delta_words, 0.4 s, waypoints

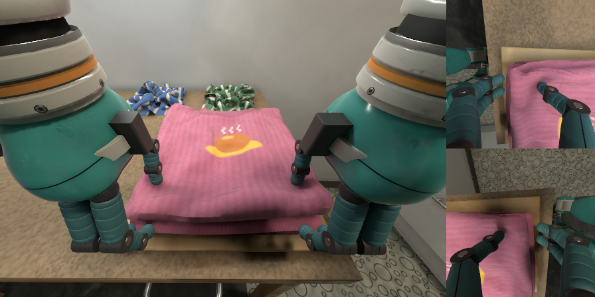R 110 179 104, 0 99 13, -1 13 -99, 53, tips 0 -36 145, 12 34 147, -12 34 147. L -101 178 105, -1 99 12, 1 -12 99, 53, tips 0 36 145, 12 -34 147, -12 -35 146. Base. Head 0 40. Camera 1055, 0 65 76, 100 0 0

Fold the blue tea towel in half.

R near 7 tipnear 1 close 1i500500500m500500500 L up 1 near 7 tipnear 1 close 1t500499500i500499500m500500500 B500500500 E500500
